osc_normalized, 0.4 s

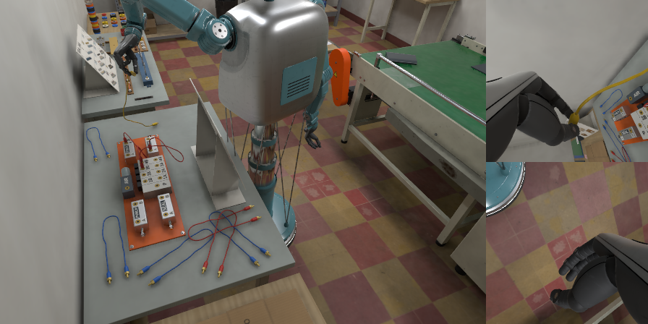R -21 -416 602, -68 -22 -70, 73 -11 -67, 25, tips 15 27 124, 21 67 125, 4 67 126. L 282 461 1208, -71 4 -71, 5 -99 -10, 2, tips 12 -34 124, 16 -58 125, 7 -45 63. Base. Camera -898 861 1795, 58 -47 -67, -62 -78 2

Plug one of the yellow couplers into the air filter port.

[0.000, 0.000, 0.000, 0.000, 0.000, 0.000, 0.47, 0.000, 0.000, 0.000, 0.000, 0.000, 0.000, 0.000, 0.000, 0.000, 0.000, 0.000, 0.000, 0.000, 0.000, 0.000, 1.00, 0.000, 0.000, 0.000, 0.000, 0.000, 0.000, 0.000, 0.000, 0.000, 0.000, 0.002, 0.000]
